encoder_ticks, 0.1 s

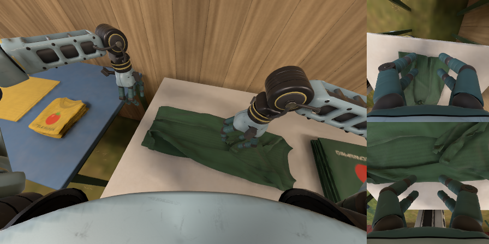R joints 71 68 -64 144 -85 94 8, 300 -174 166, -2 13 -99, -39 -91 -11, 40, tips 19 -28 131, 19 28 131, -19 28 131, -19 -28 131. L joints 108 44 -110 93 -74 86 35, 490 208 160, -9 0 -100, 98 -18 -9, 40, tips 18 28 131, 19 -28 131, -19 -28 131, -19 28 131. Torso joints 669. Base. Head 0 58. Camera 122 0 555, 53 0 -85, 0 -100 0
2854,2825,1322,3686,1085,3115,2136,40,19,-28,131,19,28,131,-19,28,131,-19,-28,131,3280,2545,794,3106,1210,3025,2451,40,18,28,131,19,-28,131,-19,-28,131,-19,28,131,669,0,0,2048,2049,2708

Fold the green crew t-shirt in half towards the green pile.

2859,2825,1326,3686,1093,3119,2137,41,19,-29,131,19,28,131,-19,28,131,-19,-27,131,3284,2545,795,3106,1213,3029,2451,40,18,28,131,19,-28,132,-19,-28,131,-19,28,131,652,0,0,2048,2048,2707
